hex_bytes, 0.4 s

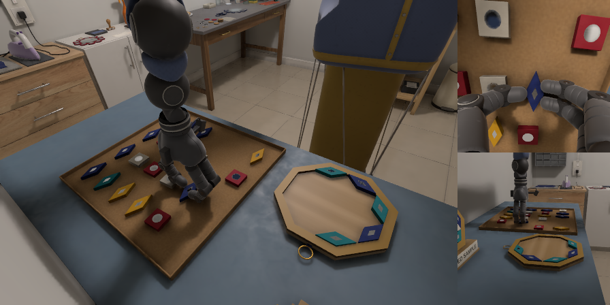R -116 447 401, 0 100 0, 83 0 -56, 20, tips 0 -22 158, 15 20 159, -15 22 160. Camera 461, -3 64 77, 100 5 0

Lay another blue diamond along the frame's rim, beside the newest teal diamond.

8E89106F281780489FF718007DA80F80081F80F80081E811
